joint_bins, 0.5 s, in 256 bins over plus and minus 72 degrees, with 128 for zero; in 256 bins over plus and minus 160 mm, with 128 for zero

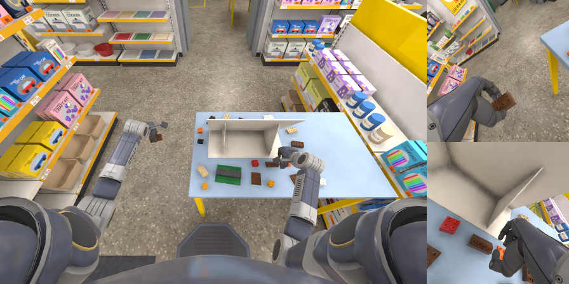R joints 51 4 -26 88 17 -57 -26, 464 -338 804, 1 0 -100, 100 -7 1, 13, tips 17 27 107, 17 67 108, 6 44 74, -10 40 66, -21 39 60. L joints 48 34 -59 72 13 -58 28, 585 312 844, -1 0 -100, -96 -28 1, 25, tips 16 -27 124, 22 -68 125, 6 -67 124, -10 -43 56, -22 -41 51. Torso joints 665. Base. Head 0 56. Camera 104 0 1514, 56 0 -83, 0 -100 0

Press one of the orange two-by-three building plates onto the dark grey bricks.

131 137 132 119 136 126 120 35 128 128 128 128 128 128 128 128 128 128 128 128 128 128 128 128 128 128 128 128 128 128 28 127 128 128 128 128 128 128 128 128 128 128 128 128 128 128 128 128 128 128 128 128
